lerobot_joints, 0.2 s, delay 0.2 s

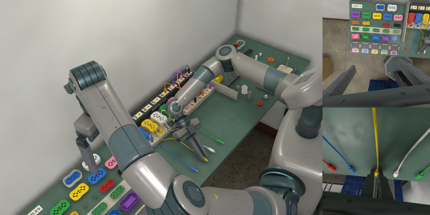R joints 86 29 -107 99 -50 77 -103, 421 -70 17, -67 24 -70, -33 -94 0, 12. L joints 154 42 -127 78 -49 110 -151, 523 379 522, 0 0 -100, 0 -100 0, 128. Torso joints 616. Base. Camera 68 801 1264, 38 -60 -70, -88 -48 -7
{"right_j1.pos": 85.6, "right_j2.pos": 29.2, "right_j3.pos": -107.3, "right_j4.pos": 98.7, "right_j5.pos": -50.3, "right_j6.pos": 76.6, "right_j7.pos": -103.1, "right_grip.pos": 9, "left_j1.pos": 154.0, "left_j2.pos": 41.6, "left_j3.pos": -127.0, "left_j4.pos": 78.2, "left_j5.pos": -49.1, "left_j6.pos": 110.1, "left_j7.pos": -151.5, "left_grip.pos": 100, "t1.pos": 616.1, "forward.pos": 0.0, "left.pos": 0.0, "turn_left.pos": 0.0}

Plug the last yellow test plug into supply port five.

{"right_j1.pos": 88.8, "right_j2.pos": 29.8, "right_j3.pos": -107.6, "right_j4.pos": 102.7, "right_j5.pos": -53.6, "right_j6.pos": 74.4, "right_j7.pos": -99.5, "right_grip.pos": 0, "left_j1.pos": 154.1, "left_j2.pos": 41.6, "left_j3.pos": -127.0, "left_j4.pos": 78.2, "left_j5.pos": -49.1, "left_j6.pos": 110.2, "left_j7.pos": -151.5, "left_grip.pos": 100, "t1.pos": 616.0, "forward.pos": -0.1, "left.pos": 0.1, "turn_left.pos": 0.0}
